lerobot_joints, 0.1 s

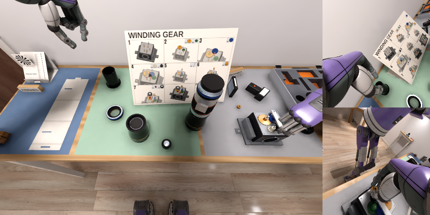R joints 90 85 -86 91 122 -89 -117, 320 -413 116, 0 0 -100, -48 88 0, 7, tips 14 36 124, 23 58 125, 6 59 125, -10 40 63. L joints 124 69 -86 115 90 -67 19, 481 220 323, 0 0 -100, -87 50 0, 11, tips 15 -28 124, 15 -65 126, 6 -44 74, -10 -40 66. Torso joints 469. Base. Head 0 57. Camera 138 0 523, 54 0 -84, 0 -100 0
{"right_j1.pos": 90.1, "right_j2.pos": 84.6, "right_j3.pos": -86.2, "right_j4.pos": 91.1, "right_j5.pos": 121.6, "right_j6.pos": -88.7, "right_j7.pos": -117.3, "right_grip.pos": 8, "right_thumb_x.pos": 14.0, "right_thumb_y.pos": 35.8, "right_thumb_z.pos": 123.8, "right_index_x.pos": 23.4, "right_index_y.pos": 57.7, "right_index_z.pos": 124.8, "right_middle_x.pos": 6.3, "right_middle_y.pos": 58.7, "right_middle_z.pos": 125.2, "right_ring_x.pos": -10.0, "right_ring_y.pos": 40.2, "right_ring_z.pos": 63.0, "left_j1.pos": 124.4, "left_j2.pos": 68.9, "left_j3.pos": -86.0, "left_j4.pos": 115.2, "left_j5.pos": 89.6, "left_j6.pos": -67.1, "left_j7.pos": 19.0, "left_grip.pos": 12, "left_thumb_x.pos": 15.1, "left_thumb_y.pos": -28.5, "left_thumb_z.pos": 124.1, "left_index_x.pos": 15.0, "left_index_y.pos": -65.3, "left_index_z.pos": 125.5, "left_middle_x.pos": 6.3, "left_middle_y.pos": -43.7, "left_middle_z.pos": 74.0, "left_ring_x.pos": -9.9, "left_ring_y.pos": -40.2, "left_ring_z.pos": 65.6, "t1.pos": 468.7, "forward.pos": 0.0, "left.pos": 0.0, "turn_left.pos": 0.0, "pan.pos": 0.0, "tilt.pos": 57.1}

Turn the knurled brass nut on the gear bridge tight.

{"right_j1.pos": 88.0, "right_j2.pos": 89.6, "right_j3.pos": -85.8, "right_j4.pos": 93.9, "right_j5.pos": 125.8, "right_j6.pos": -78.8, "right_j7.pos": -107.5, "right_grip.pos": 0, "right_thumb_x.pos": 17.0, "right_thumb_y.pos": 53.8, "right_thumb_z.pos": 117.8, "right_index_x.pos": 22.4, "right_index_y.pos": 50.9, "right_index_z.pos": 122.2, "right_middle_x.pos": 5.3, "right_middle_y.pos": 49.4, "right_middle_z.pos": 121.4, "right_ring_x.pos": -10.0, "right_ring_y.pos": 40.2, "right_ring_z.pos": 60.7, "left_j1.pos": 124.4, "left_j2.pos": 68.9, "left_j3.pos": -86.0, "left_j4.pos": 115.2, "left_j5.pos": 89.6, "left_j6.pos": -67.1, "left_j7.pos": 19.0, "left_grip.pos": 12, "left_thumb_x.pos": 15.2, "left_thumb_y.pos": -27.8, "left_thumb_z.pos": 124.1, "left_index_x.pos": 14.8, "left_index_y.pos": -65.4, "left_index_z.pos": 125.5, "left_middle_x.pos": 6.2, "left_middle_y.pos": -43.9, "left_middle_z.pos": 73.7, "left_ring_x.pos": -9.9, "left_ring_y.pos": -40.4, "left_ring_z.pos": 65.4, "t1.pos": 468.7, "forward.pos": 0.1, "left.pos": 0.0, "turn_left.pos": 0.0, "pan.pos": 0.1, "tilt.pos": 57.1}
